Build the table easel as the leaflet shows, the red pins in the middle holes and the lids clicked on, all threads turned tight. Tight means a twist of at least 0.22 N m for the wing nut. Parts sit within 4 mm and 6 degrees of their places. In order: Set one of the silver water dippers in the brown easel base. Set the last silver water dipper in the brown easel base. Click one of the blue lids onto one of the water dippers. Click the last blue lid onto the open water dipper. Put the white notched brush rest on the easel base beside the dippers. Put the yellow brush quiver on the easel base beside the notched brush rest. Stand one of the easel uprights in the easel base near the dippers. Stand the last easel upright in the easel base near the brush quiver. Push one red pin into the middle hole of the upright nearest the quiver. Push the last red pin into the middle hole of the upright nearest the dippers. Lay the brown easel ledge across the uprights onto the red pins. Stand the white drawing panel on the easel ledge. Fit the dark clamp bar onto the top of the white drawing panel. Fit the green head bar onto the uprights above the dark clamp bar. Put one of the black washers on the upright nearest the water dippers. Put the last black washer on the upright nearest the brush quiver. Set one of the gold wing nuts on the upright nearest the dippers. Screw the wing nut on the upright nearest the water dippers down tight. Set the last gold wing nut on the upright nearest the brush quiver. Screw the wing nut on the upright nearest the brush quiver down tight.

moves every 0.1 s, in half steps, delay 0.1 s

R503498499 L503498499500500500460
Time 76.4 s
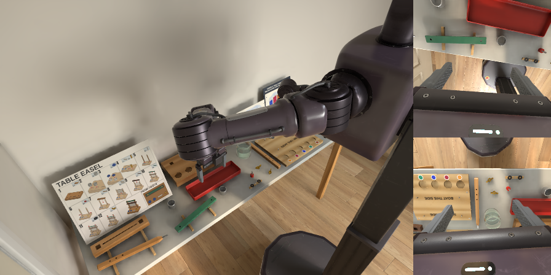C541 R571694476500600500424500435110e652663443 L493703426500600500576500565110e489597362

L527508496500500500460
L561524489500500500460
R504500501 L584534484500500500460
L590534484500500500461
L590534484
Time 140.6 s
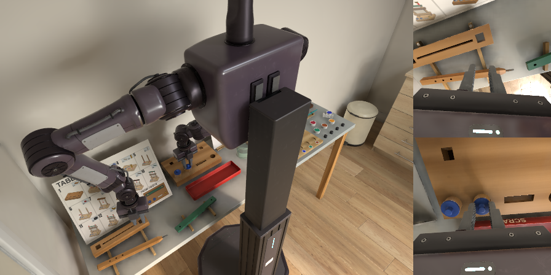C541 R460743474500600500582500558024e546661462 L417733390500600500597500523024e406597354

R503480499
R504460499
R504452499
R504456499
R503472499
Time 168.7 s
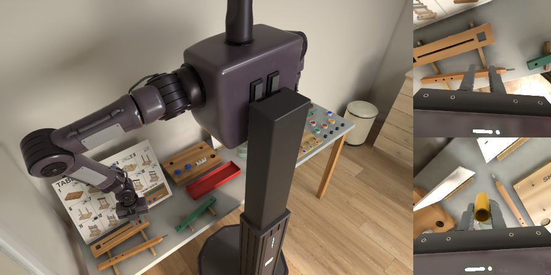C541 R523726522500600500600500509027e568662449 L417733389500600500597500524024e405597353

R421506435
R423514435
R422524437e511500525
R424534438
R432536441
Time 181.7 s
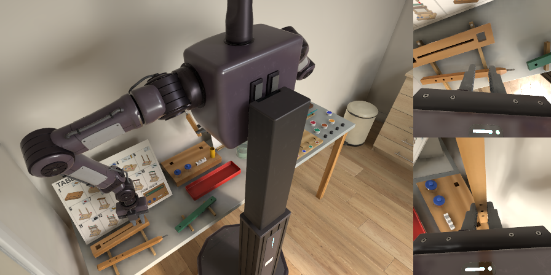C541 R470700495422559523487449585017e586630514 L417733389500600500597500524024e405597353

R431490487508472520500e438494527
R425502485501470515500
R432522483490470505500
R442538484480474497500
R458550486474478491500
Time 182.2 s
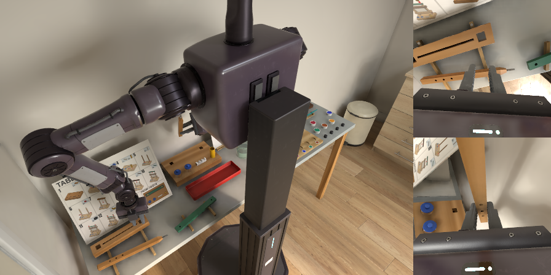C541 R451702491412548501471446579017e570631518 L417733389500600500597500524024e405597353

R472548488473484486500
R488528492482492490500
R499506497
hold
hold
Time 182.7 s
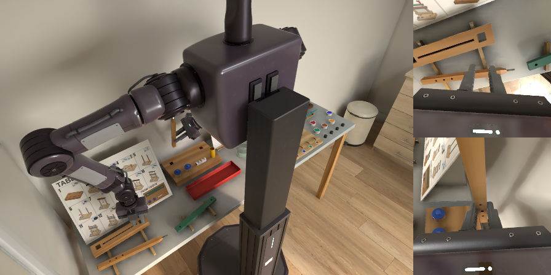C541 R445710489417553484460462583017e564632518 L417733389500600500597500524024e405597353

R491522495487494494500
R479546488475486487500
R475552487472484484500
R479550488472486484500
R482544490475488485500
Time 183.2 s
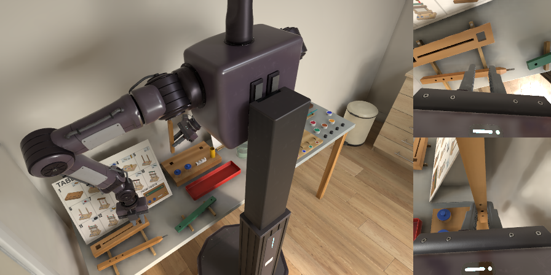C541 R440720487424556467449481584017e551635516 L417733389500600500597500524024e405597353

R486536491481490487500
R492526493485492488500
R495518496490494492500
R499508497495498496500
hold
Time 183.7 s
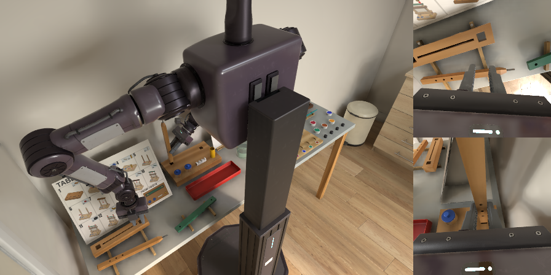C541 R436729485433557453442500581017e540636511 L417733389500600500597500524024e405597353

hold
R502498501
hold
hold
R503504499
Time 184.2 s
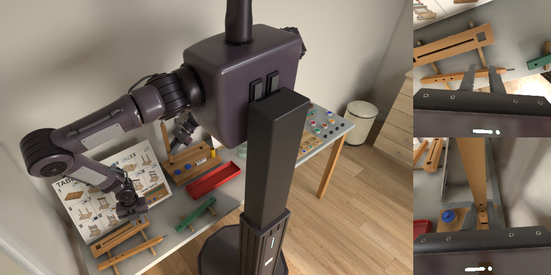C541 R436729485433557453442500582017e540636511 L417733389500600500597500524024e405597353

R503512499500498500500
R503514499
R503510499
R503510499
R502510501
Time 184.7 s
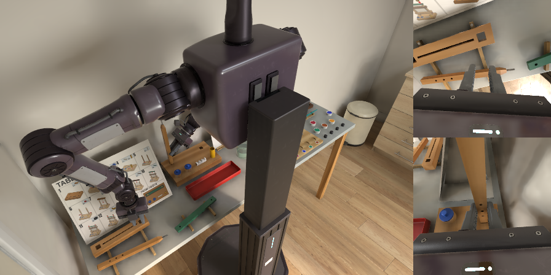C541 R436732485434557452441500581017e538638509 L417733389500600500597500524024e405597353

hold
hold
hold
R502496501501500503500
hold
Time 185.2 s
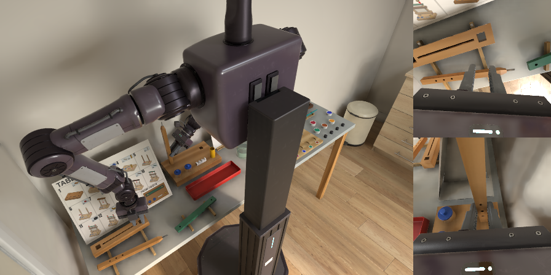C541 R436733485434558452441501581017e537638508 L417733389500600500597500524024e405597353

R502498501
R502504501
R502510501
R502514501
R500514500
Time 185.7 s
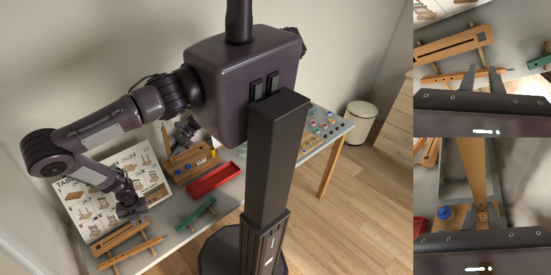C541 R436735485434557452441500581017e536639506 L417733389500600500597500524024e405597353

R500514500
R502514501
R502514501
R500512500
R500506500
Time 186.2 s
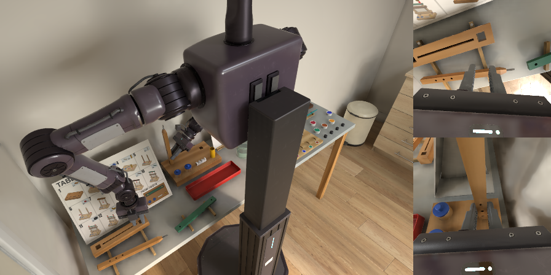C541 R436739485434557452441500581018e533641503 L417733389500600500597500524024e405597353

hold
hold
R502504501
R502500501502500501511
hold
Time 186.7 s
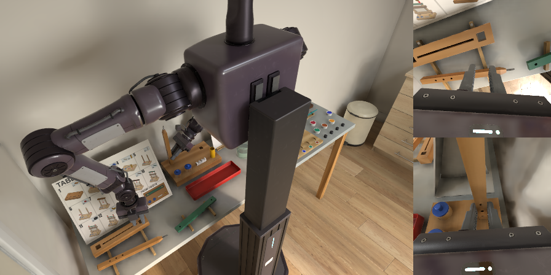C541 R436739485433557452441500581017e533641502 L417733389500600500597500524024e405597353

hold
hold
R503500497500500500500
hold
R506496500
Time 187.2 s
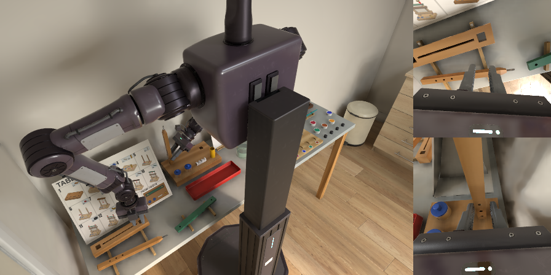C541 R436739485433557452441500581028e533641503 L417733389500600500597500524024e405597353

R516486508
R528474518
R536470525
R533474522
R519484511
